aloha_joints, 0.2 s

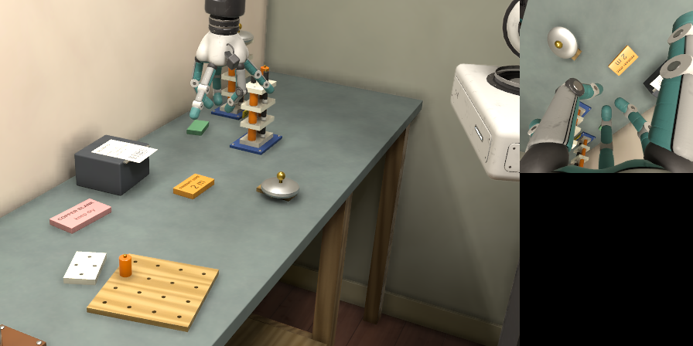R joints 23 40 93 0 45 13, 597 -232 186, 2 -1 -100, 81 -59 2, 28, tips 0 -22 147, 112 -36 130, 13 18 147, -13 18 147, -113 -37 129. Torso joints 778. Camera 437 1116 673, 5 -90 -43, -100 -8 5
[0.407, 0.702, 1.630, -0.007, 0.785, 0.224, 0.18, 0.000, -0.022, 0.147, 0.112, -0.036, 0.130, 0.013, 0.018, 0.147, -0.013, 0.018, 0.147, -0.113, -0.037, 0.129, 0.778]

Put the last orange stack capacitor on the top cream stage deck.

[0.317, 0.713, 1.648, -0.004, 0.756, 0.312, 0.18, 0.000, -0.022, 0.146, 0.112, -0.036, 0.130, 0.013, 0.018, 0.147, -0.013, 0.018, 0.147, -0.112, -0.036, 0.130, 0.778]
